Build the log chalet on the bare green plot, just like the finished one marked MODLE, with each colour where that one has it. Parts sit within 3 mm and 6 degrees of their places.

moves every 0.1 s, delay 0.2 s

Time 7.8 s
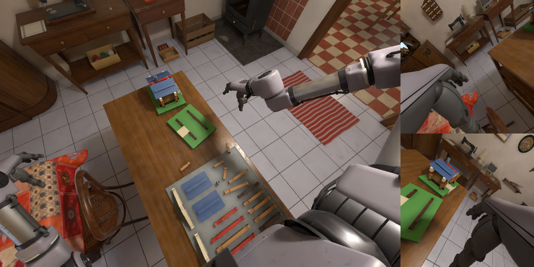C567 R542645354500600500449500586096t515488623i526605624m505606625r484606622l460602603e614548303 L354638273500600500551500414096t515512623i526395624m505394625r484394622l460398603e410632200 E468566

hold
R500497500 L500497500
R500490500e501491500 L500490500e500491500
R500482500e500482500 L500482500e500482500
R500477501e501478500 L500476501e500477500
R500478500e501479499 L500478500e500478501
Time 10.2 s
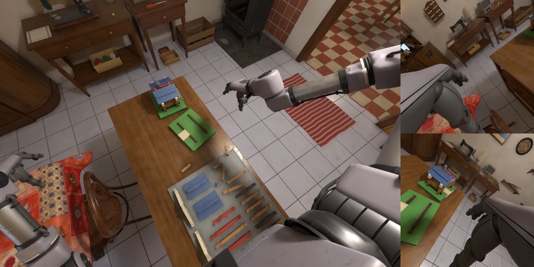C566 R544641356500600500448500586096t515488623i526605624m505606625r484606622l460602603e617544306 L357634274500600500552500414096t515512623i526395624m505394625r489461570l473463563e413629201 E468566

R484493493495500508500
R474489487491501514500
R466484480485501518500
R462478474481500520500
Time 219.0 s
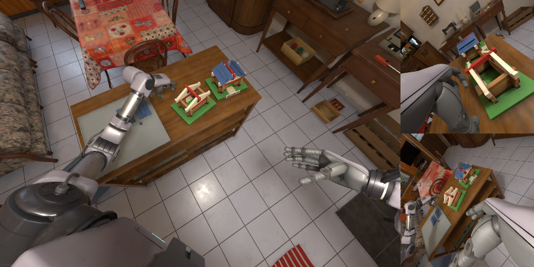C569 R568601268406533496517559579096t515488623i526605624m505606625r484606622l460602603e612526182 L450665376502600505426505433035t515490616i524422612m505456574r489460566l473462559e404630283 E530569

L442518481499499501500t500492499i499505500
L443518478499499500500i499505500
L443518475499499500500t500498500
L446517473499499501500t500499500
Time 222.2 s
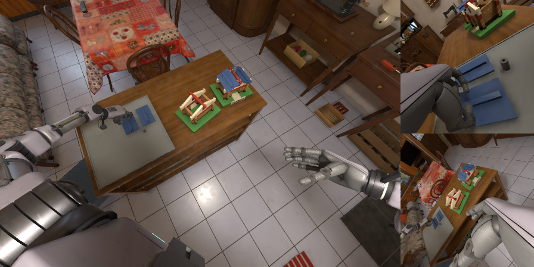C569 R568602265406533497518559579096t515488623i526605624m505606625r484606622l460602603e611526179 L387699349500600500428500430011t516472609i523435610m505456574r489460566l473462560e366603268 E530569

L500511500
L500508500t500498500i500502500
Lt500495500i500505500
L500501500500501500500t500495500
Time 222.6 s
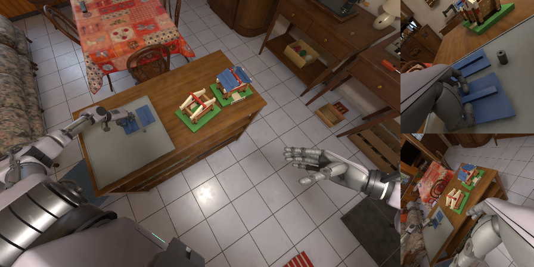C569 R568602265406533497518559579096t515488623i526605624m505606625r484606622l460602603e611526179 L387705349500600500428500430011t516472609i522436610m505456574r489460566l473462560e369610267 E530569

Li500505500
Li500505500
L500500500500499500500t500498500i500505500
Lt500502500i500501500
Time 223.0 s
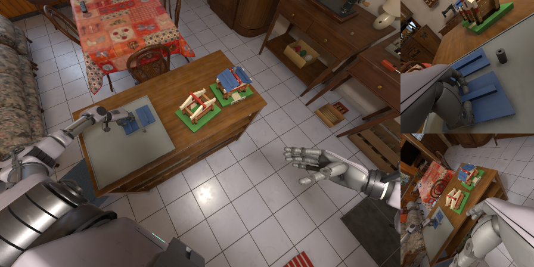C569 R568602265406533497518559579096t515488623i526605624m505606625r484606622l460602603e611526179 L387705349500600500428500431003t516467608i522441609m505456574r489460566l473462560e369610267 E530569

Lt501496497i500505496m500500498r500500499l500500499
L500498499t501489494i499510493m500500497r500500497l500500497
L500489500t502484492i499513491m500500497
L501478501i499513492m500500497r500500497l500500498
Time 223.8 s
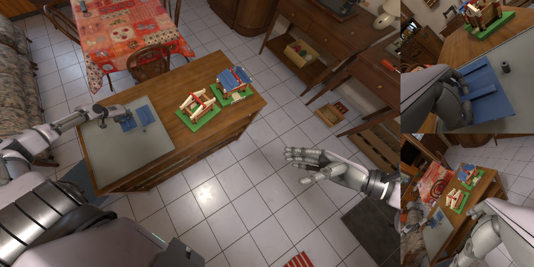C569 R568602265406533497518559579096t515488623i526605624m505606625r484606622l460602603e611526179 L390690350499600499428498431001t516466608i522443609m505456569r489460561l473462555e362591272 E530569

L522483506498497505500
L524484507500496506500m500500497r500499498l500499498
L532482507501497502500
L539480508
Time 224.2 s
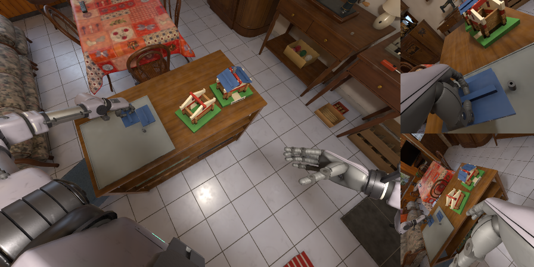C569 R568602265406533497518559579096t515488623i526605624m505606625r484606622l460602603e611526179 L397682352492600495431491429001t515466608i522443610m505456566r488459558l473461553e362583277 E530569

L543481510500499499500m500499498r500499499l500499499
L546485511498498501500
L551486513498498503500
L558484515497498504500
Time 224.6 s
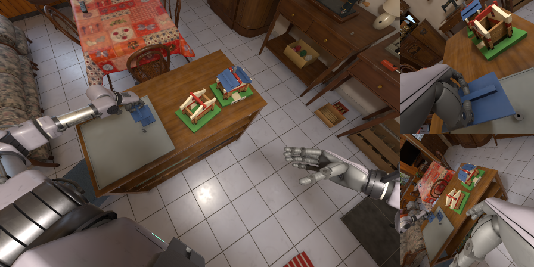C569 R568602265406533497518559579096t515488623i526605624m505606625r484606622l460602603e611526179 L417674356491599494433489426002t515466608i522443610m505455563r488458556l472460552e367602272 E530569

L562483516497497504500
L564483516497497505500
L561484515496497506500
L563483516496497505500
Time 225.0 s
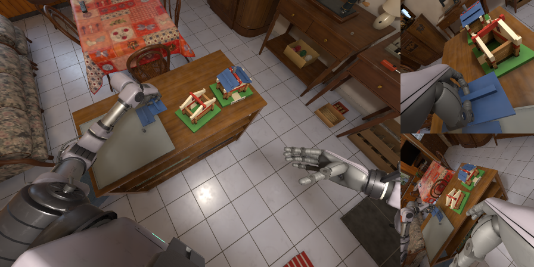C569 R568602265406533497518559579096t515488623i526605624m505606625r484606622l460602603e611526180 L443666363485598490437483424002t515466608i522443610m505455562r488458556l472460551e401632278 E530569

L562483516496497505500
L562483515496497505500
L562484515497497505500
L561485515497498505500
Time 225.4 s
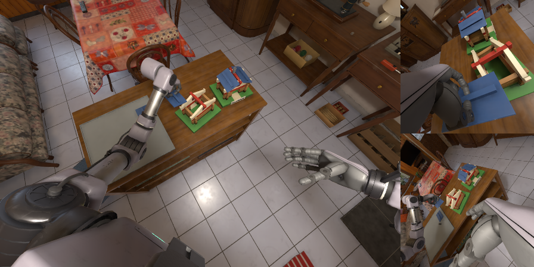C569 R568602265406533497518559579096t515488623i526605624m505606625r484606622l460602603e611526180 L471658369479596482443474422002t515466608i522443610m505455562r488458556l472460551e443634289 E530569

L562491516497498505500
L561500516497497504500
L547520511498498503500
L531537506499499502500
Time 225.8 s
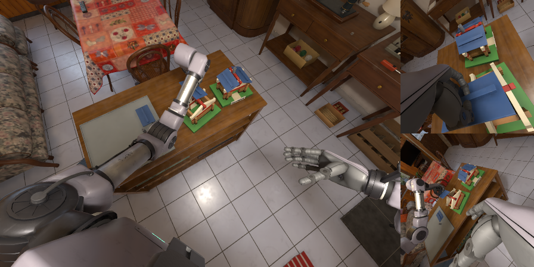C569 R568602265406533497518559579096t515488623i526605624m505606625r484606622l460602603e611526179 L498654376474593476448465422002t515466608i522443610m505455562r488458556l472460551e470619296 E530569

L514540502
L503530501
L498518500
L498507500
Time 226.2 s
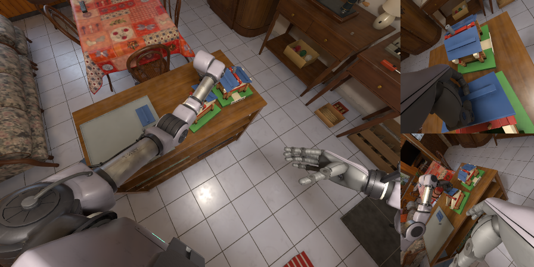C569 R568602265406533497518559579096t515488623i526605624m505606625r484606622l460602603e611526179 L507667377472592475449463422002t515466608i522443610m505455562r488458556l472460551e476613297 E530569

hold
hold
hold
hold
L499501500
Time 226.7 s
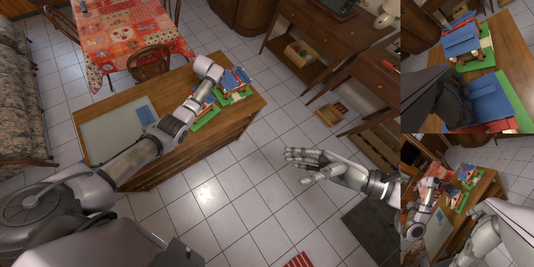C569 R568602265406533497518559579096t515488623i526605624m505606625r484606622l460602603e611526179 L506670377472593475449464422002t515466608i522443610m505455562r488458556l472460551e476614297 E530569

L499503500
L499505500500501500500
L499506500
L500505500
L500505500
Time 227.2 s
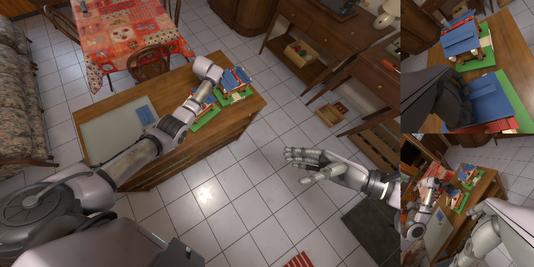C569 R568602265406533497518559579096t515488623i526605624m505606625r484606622l460602603e611526179 L506671377472593475449464422002t515466608i522443610m505455562r488458556l472460551e476615297 E530569

L500505500
L500505500
L500504500
L500502500
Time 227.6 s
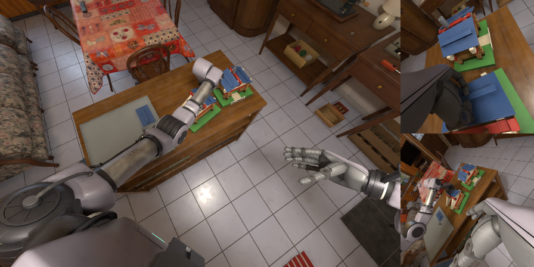C569 R568602265406533497518559579096t515488623i526605624m505606625r484606622l460602603e611526179 L506673377472593475449464422002t515466608i522443610m505455562r488458556l472460551e475615297 E530569

hold
hold
L500502500499500500500t501492497i499509495
Lt500499500i500501500
Lt500501500i500499500
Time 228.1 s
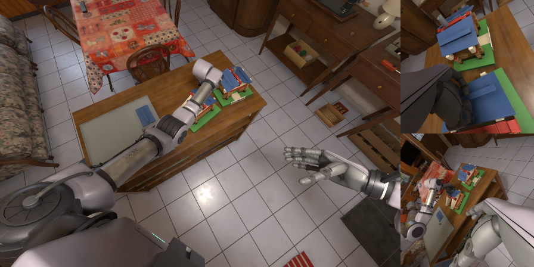C569 R568602265406533497518559579096t515488623i526605624m505606625r484606622l460602603e611526179 L506674377472593475449464422002t515466608i522443610m505455562r488458556l472460551e476614297 E530569

hold
L500501499t500501500i500499500
Lt500502500i500499500
Lt500505501i500495500
L500500500t500506501i500493500m500501505r500501504l500501503
L500499500t500506501m500501506r500502506l500501504
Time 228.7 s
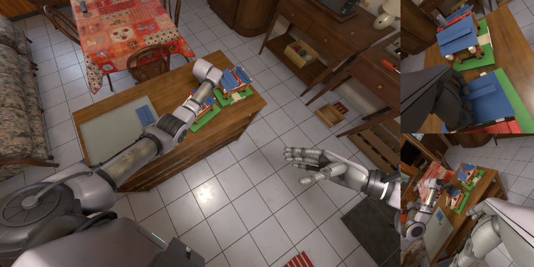C569 R568602265406533497518559579096t515488623i526605624m505606625r484606622l460602603e611526179 L506675377472593475449463422004t515467607i522442610m505455562r488458556l472460551e476614297 E530569

L500496500i500499500m500500506r500502506l500501505
L501488501t500504501i500499500m500500506r500501505l500501504
L499478502t501500500m500500505l500501503
L487469501501500500500t500498500i500499500m500500504r500500502l500501502
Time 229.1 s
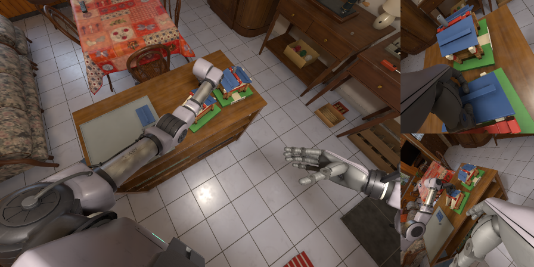C569 R568602265406533497518559579096t515488623i526605624m505606625r484606622l460602603e611526179 L506673377472592474449463422013t515474608i522436610m505456569r489460563l473461556e476614298 E530569

L470468498501501499500t500497500m500500502
L453481494502502497500i500501500r500500501l500500501
L441498491504503495500
L434508487504504494500
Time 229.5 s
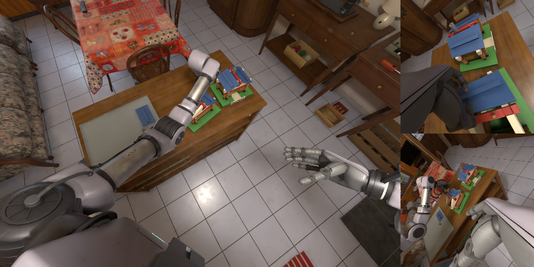C569 R567601267406533497518559579096t515488623i526605624m505606625r484606622l460602603e609526182 L498661379473593476448465422012t515473609i523435610m505456574r489460565l473462559e470618298 E530569

L433512488504504494500
L435513489505504494500
L434514488505504494500
L435514488504504494500
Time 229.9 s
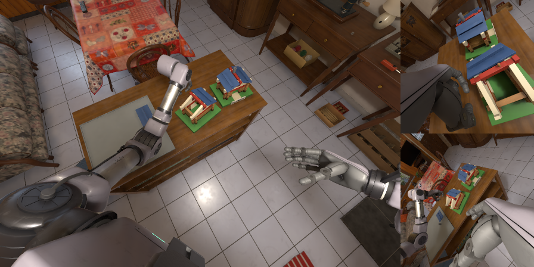C569 R568602265406533497519559579096t515488623i526605624m505606625r484606622l460602603e611526179 L469664373481597485440476423011t515472609i522436610m505456574r489460566l473462559e436636288 E530569

L434513489504504493500
L434514488504504493500
L435516488504504493500
L439523490504504492500
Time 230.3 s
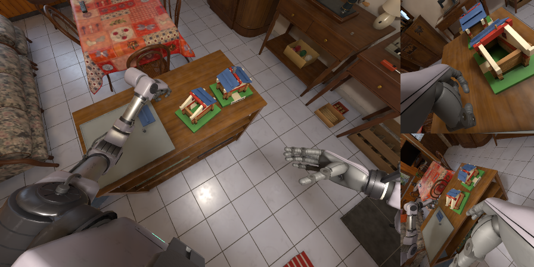C569 R568602265406533497519559579096t515488623i526605624m505606625r484606622l460602603e611527179 L441670367489599493434487426011t515472609i522436610m505456574r489460566l473462559e395629278 E530569

L443532491504503493500
L458542494503502495500
L474546496
L488538498
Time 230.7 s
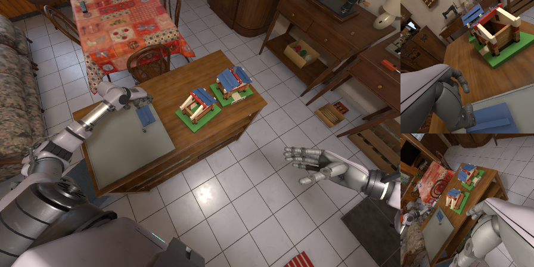C569 R568602265406533497519559579096t515488623i526605624m505606625r484606622l460602603e611527179 L418680364497600499429497430011t515472609i522436610m505456574r489460566l473462559e376614273 E530569

L495526499500500500500
L499513500
hold
hold
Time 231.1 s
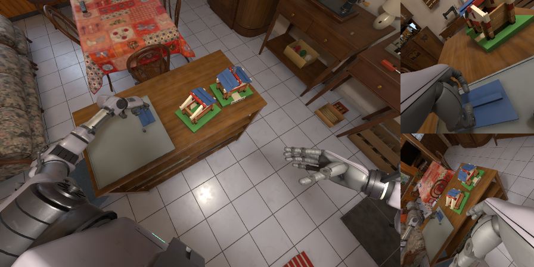C569 R568602265406533497518559579096t515488623i526605624m505606625r484606622l460602603e611526179 L411696362500600500428500430011t515472609i522436610m505456574r489460566l473462559e380621272 E530569

hold
hold
L500505500
L501510500
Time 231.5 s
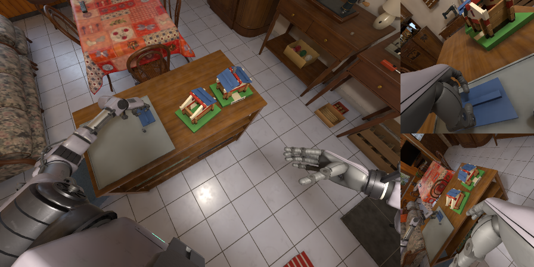C569 R568602265406533497518559579096t515488623i526605624m505606625r484606622l460602603e611526179 L411697362500600500428500430011t515472609i522436610m505456574r489460566l473462559e381622272 E530569

L502514499
L500515499
L500513500
L501508501i500502500
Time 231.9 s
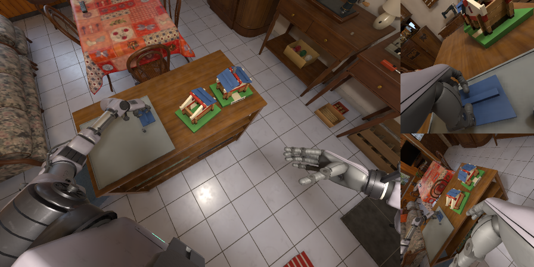C569 R568602265406533497518559579096t515488623i526605624m505606625r484606622l460602603e611526179 L411702362500600500428500430011t515472609i522436610m505456574r489460566l473462559e384624272 E530569

Lt500496500i500505500
L499501500i500505500
Lt500496500i500505500
Lt500497500i500505500
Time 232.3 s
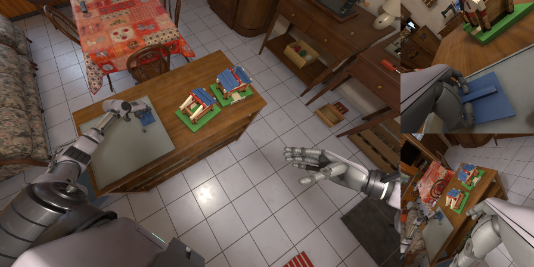C569 R568602265406533497518559579096t515488623i526605624m505606625r484606622l460602603e611526179 L411705362500600500428500430007t515470609i522439610m505456574r489460566l473462559e387626272 E530569

Li500505500
Lt500500499i500502499
L500501499t501493496i500507495m500500498r500500498l500500498
L500498499t502487493i499512491m500500497r500500497
L501489500t502485493i499513491m500500497r500500497l500500497
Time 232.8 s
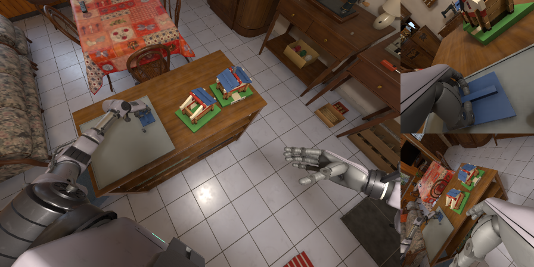C569 R568602265406533497518559579096t515488623i526605624m505606625r484606622l460602603e611526179 L411705362500600500428500430003t515468608i522444609m505456574r489460566l473462559e387626272 E530569

L503478501t502484493i499515491m500500497r500500497
L512466500501499498500m500500497r500500497l500500498
L525457499502499496500m500500497r500500497l500500498
L540459497504497493500m500500497r500499497l500500498
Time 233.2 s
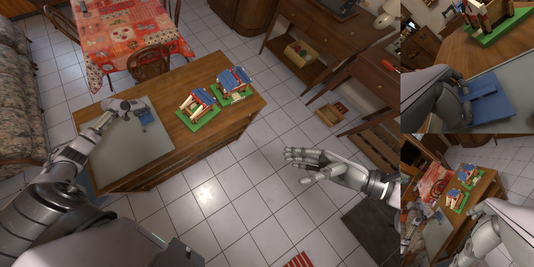C569 R568602265406533497518559579096t515488623i526605624m505606625r484606622l460602603e611526179 L412700362500600500428500430002t515467608i522444609m505456570r489460562l473462556e383624272 E530569

L551468497506495490500
L558475496507495488500i499516489m500500497r500499498l500499498
L561478496507494488500
L561480496508494489500m500500497r500499498l500499498
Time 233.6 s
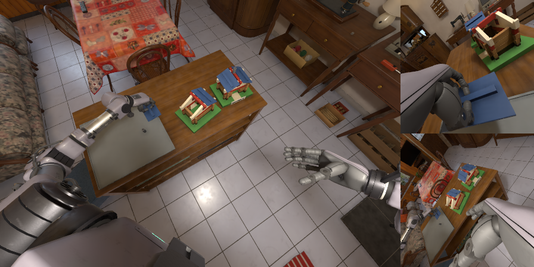C569 R568602265406533497518559579096t515488623i526605624m505606625r484606622l460602603e611526179 L429683362509599506432511427001t515466608i522444610m505456567r488459558l473462554e378620268 E530569

L562481496509494489500
L561481497509494489500
L561482497508495490500m500499499r500499499l500499499
L559486497507496492500
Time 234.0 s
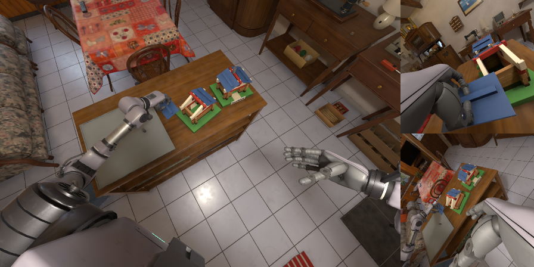C569 R568602265406533497518559579096t515488623i526605624m505606625r484606622l460602603e611526179 L460672360527594521444533424001t515466608i522444610m505456563r488458556l473461552e399640259 E530569

L553491498505497494500
L536501500
L519509502501500499500
L507507501
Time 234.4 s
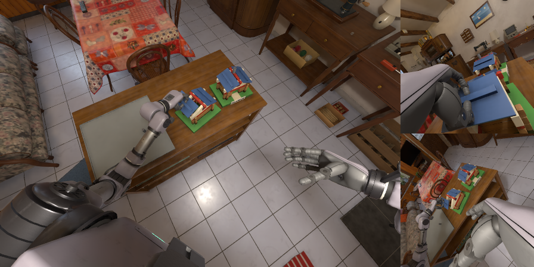C569 R568602265406533497518559579096t515488623i526605624m505606625r484606622l460602603e610526180 L482667360535589531452545424002t515466608i522444610m505455562r488457555l472460551e420649254 E530569

hold
L500500500
L500500500
L500501500
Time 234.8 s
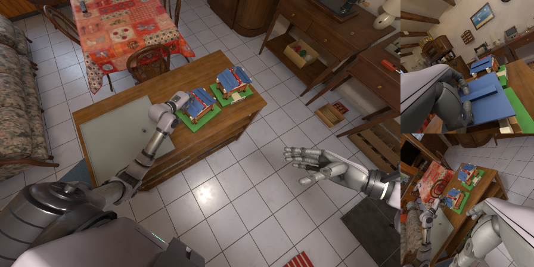C569 R568602265406533497518559579096t515488623i526605624m505606625r484606622l460602603e611526179 L487669360535588532453546425002t515466608i522444610m505455562r488457555l472460551e427650253 E530569

L500503500
L500504501499500500500
L500505501
L500505500
L500505499
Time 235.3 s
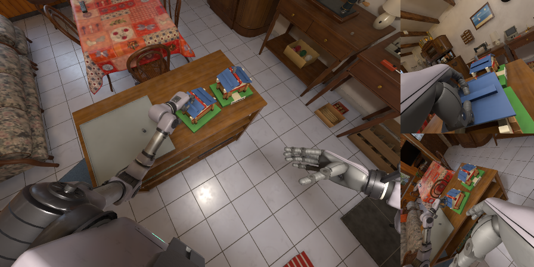C569 R568602265406533497518559579096t515488623i526605624m505606625r484606622l460602603e611526179 L487671360535588531453546425002t515466608i522444610m505455562r488457555l472460551e427650253 E530569

L500505500
L500505500
L500505500
L500504500
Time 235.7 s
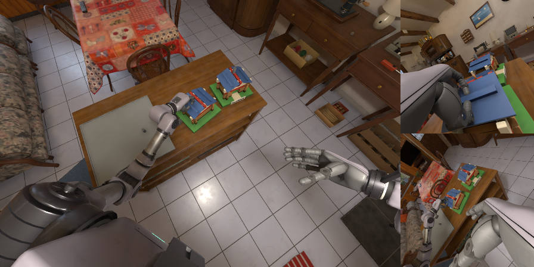C569 R568602265406533497518559579096t515488623i526605624m505606625r484606622l460602603e611526179 L487673360535588531453546425002t515466608i522444610m505455562r488457555l472460551e428650253 E530569

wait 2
Lt501491496i499510494
L500501500500500501500t500498499i500502499
Lt500501500i500499500
L500501500500500500500
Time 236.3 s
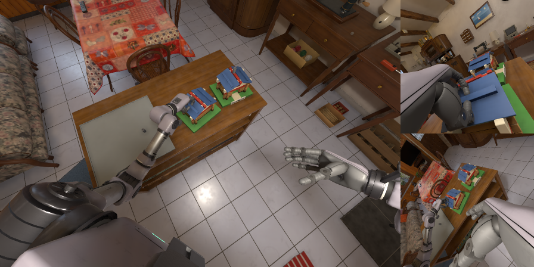C569 R568602265406533497518559579096t515488623i526605624m505606625r484606622l460602603e611526179 L487674360535588531453545425002t515466608i522444610m505455562r488457555l472460551e428650253 E530569

Lt500501500i500499500
Lt500502500i500499500
L500500500t500505501i500496500
Lt500507501i501492500m500501505r500502504l500501503
L500498500m500502507r500501505l500501504
L499497499t500505501i500498500m500502508r500501505l500501505
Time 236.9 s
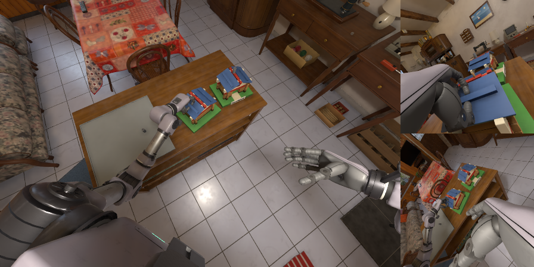C569 R568602265406533497518559579096t515488623i526605624m505606625r484606622l460602603e611526179 L487674360535588531453545425007t515470608i522440610m505455562r488457556l472460551e428650253 E530569

L498492498t500501501m500500506r500501506l500501505
L496488497t500497500m500499504r500501505l500501504
L492484495t500496500m500499503r500501504
L488484494
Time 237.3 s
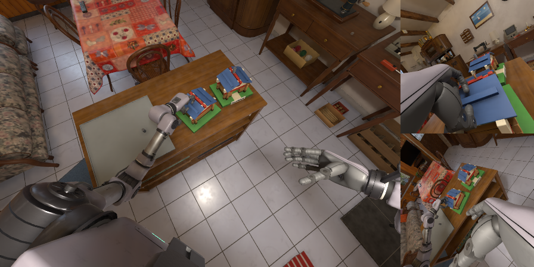C569 R568602265406533497518559579096t515488623i526605624m505606625r484606622l460602603e611526179 L486671359535588531453545425013t515474609i522436610m505457572r489459564l473462558e426650253 E530569

L487492494l500500501
L489501496
L494502498
hold
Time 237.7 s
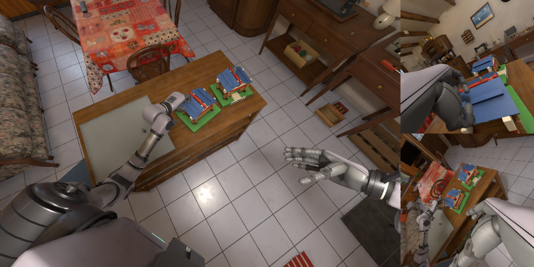C569 R568602265406533497518559579096t515488623i526605624m505606625r484606622l460602603e611526179 L481667357535588531453545424010t515471609i522436610m505456574r489460566l473462559e419649251 E530569

hold
hold
Lt500503503i500496505m500500504
Lt499513512i501483514m500495522
Lt499528515i503468515m500472543
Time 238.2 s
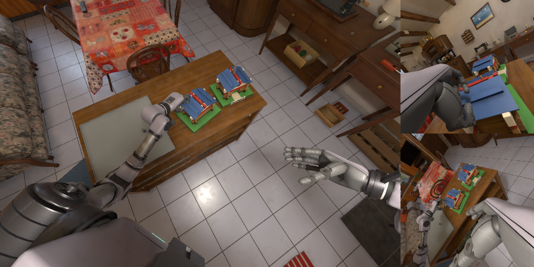C569 R568602265406533497518559579096t515488623i526605624m505606625r484606622l460602603e611526179 L481667357535588531453545425010t515471609i522436610m505456574r489460566l473462560e418649251 E530569

Lt500533510i503469508m500449543
Lt501525503i502478500m500446525
Lt501513499m500465506
Lt500506499m500485500
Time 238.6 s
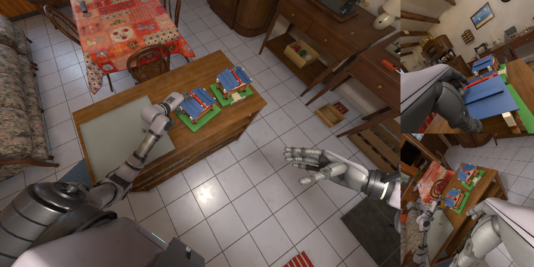C569 R568602265406533497518559579096t515488623i526605624m505606625r484606622l460602603e611526179 L481667357535588531453545425079t514503625i525400626m505418624r489460566l473462560e418649251 E530569

hold
L499500499t500497501i500501500m500502500
L493500498t500492502i500505501m500507500
L486500496t500490501i499507500m500510500
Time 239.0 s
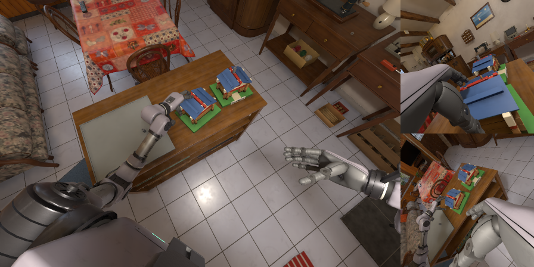C569 R568602265406533497518559579096t515488623i526605624m505606625r484606622l460602603e611526179 L481667357535588531453545425096t515512623i526396625m505394626r489460566l473462560e418649251 E530569

L480502494499498501500t500490500i499507499m500510500
L474505492498497502500t500490500m500510500
L469508490497497503500t500490500i500505499m500510500
L464511489496496505500t500490500i499507500m500511500
